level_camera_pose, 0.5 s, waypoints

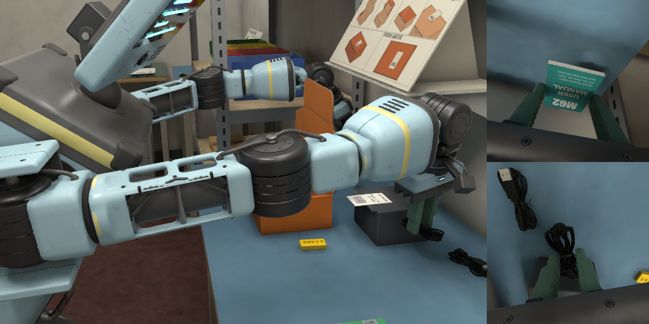R 308 405 808, -1 99 17, -88 7 -47, 23. L 292 407 1362, 44 90 7, -20 2 98, 60. Base. Camera 474, -1 32 95, 100 3 0
R577601452499599517412507453023 L573602591544590507480502598060 B500500500

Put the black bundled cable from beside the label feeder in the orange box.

R563596450499599517412507453019 L564591588542590510479498598056
